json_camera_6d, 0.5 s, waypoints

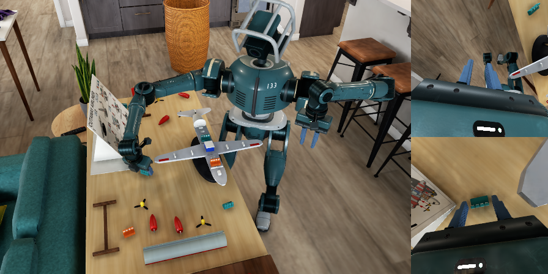R -265 144 1466, 14 50 86, 92 25 -30, 54. L 366 19 1208, -1 78 63, -86 -33 39, 29. Base. Camera 1069, 1 -77 -64
{"right": {"position": [-0.265, 0.144, 1.466], "rotation": [0.367, -0.831, 0.418, 0.919, 0.254, -0.302], "gripper": 0.054}, "left": {"position": [0.366, 0.019, 1.208], "rotation": [-0.515, 0.535, -0.670, -0.857, -0.331, 0.394], "gripper": 0.029}, "base": [0.000, 0.000, 0.000]}

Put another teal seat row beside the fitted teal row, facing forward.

{"right": {"position": [-0.265, 0.148, 1.469], "rotation": [0.367, -0.830, 0.420, 0.919, 0.254, -0.302], "gripper": 0.028}, "left": {"position": [0.366, 0.019, 1.208], "rotation": [-0.514, 0.535, -0.670, -0.857, -0.331, 0.394], "gripper": 0.029}, "base": [0.000, 0.000, 0.000]}
